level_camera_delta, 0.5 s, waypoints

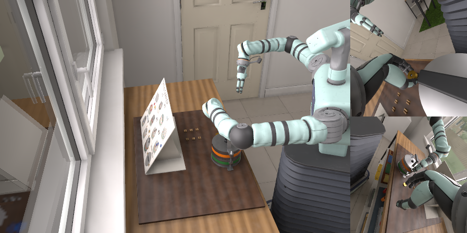R 305 939 1460, -1 100 0, -38 0 -92, 48, tips 13 9 105, 20 69 106, 5 69 105. L 187 1024 1240, 0 100 0, -50 0 -87, 18, tips 13 -24 104, 20 -55 106, 5 -54 106. Base. Camera 1954, -3 61 80, 100 4 0

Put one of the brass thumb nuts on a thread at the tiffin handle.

R500500500500500500501t500500500m500500500 L501500501500576500485t500496499i500503499m500502499 B500500500
